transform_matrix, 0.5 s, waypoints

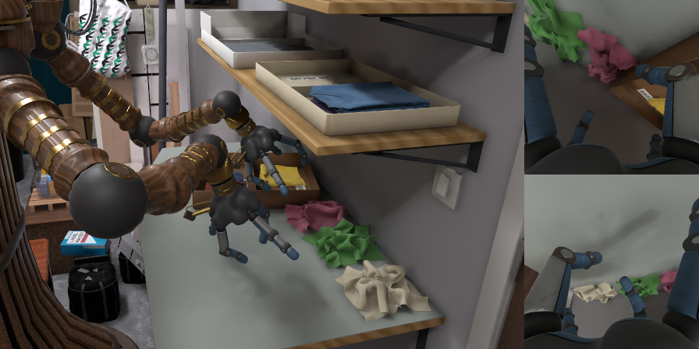R 600 -257 887, 37 0 -93, 76 57 30, 55, tips 0 -37 179, 146 0 157, 0 37 179, -145 0 159. L 763 53 939, 62 -10 -78, -76 15 -63, 119, tips 0 69 179, 146 0 157, 0 -69 179, -146 0 158. Camera 379 -1275 1552, 21 89 -41, 98 -22 3
right matrix: -0.533 0.761 0.371 0.600 0.819 0.574 -0.001 -0.257 -0.214 0.303 -0.929 0.887; gripper: 0.055; thumb: 0.000 -0.037 0.179; index: 0.146 0.000 0.157; middle: 0.000 0.037 0.179; ring: -0.145 0.000 0.159
left matrix: -0.179 -0.762 0.622 0.763 -0.984 0.149 -0.100 0.053 -0.016 -0.630 -0.777 0.939; gripper: 0.119; thumb: 0.000 0.069 0.179; index: 0.146 0.000 0.157; middle: 0.000 -0.069 0.179; ring: -0.146 0.000 0.158

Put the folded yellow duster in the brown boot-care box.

right matrix: -0.533 0.760 0.371 0.599 0.819 0.574 -0.001 -0.256 -0.214 0.303 -0.929 0.887; middle: 0.000 0.037 0.178; ring: -0.146 0.000 0.158
left matrix: -0.132 -0.919 0.373 0.710 -0.988 0.151 0.021 0.050 -0.076 -0.365 -0.928 0.891; gripper: 0.120; thumb: 0.000 0.070 0.179; middle: 0.000 -0.070 0.179
